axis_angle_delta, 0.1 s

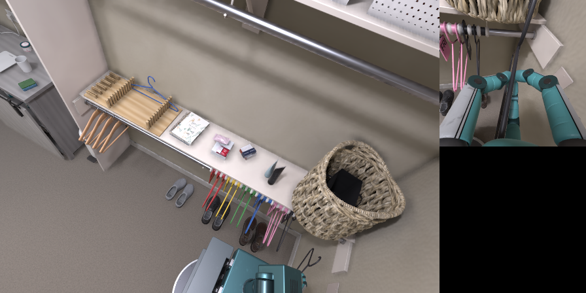R 309 228 1014, 32 88 -34, 86 -43 -29, 4, tips 0 -8 151, 9 5 152, -10 6 153. Base. Camera -161 -130 2320, -13 54 -83, 90 42 14

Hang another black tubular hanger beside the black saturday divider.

position: 0.0 0.1 0.0; rotation: 0.08 0.00 1.00 0.2; gripper: 0.4; thumb: 0.0 0.5 -0.1; index: 0.4 0.2 0.0; middle: 0.0 0.0 0.0
base: 0.0 0.0 0.0
